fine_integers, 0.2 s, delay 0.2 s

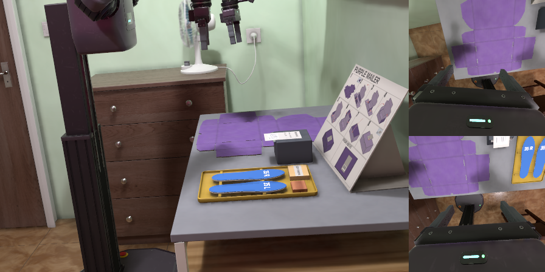R 410 -172 370, 0 0 -100, 0 -100 0, 110. L 511 176 334, 10 -9 -99, -19 -98 7, 110. Base. Camera 520 -1882 567, -8 95 -29, 99 5 -9
41012,-17174,37032,31413,-10,-38,11000,51078,17642,33418,30401,-2921,1646,11000,0,0,0

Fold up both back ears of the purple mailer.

40985,-17161,37069,31415,-7,-35,11000,53502,14744,28183,29354,-3849,3552,11000,14,5,4
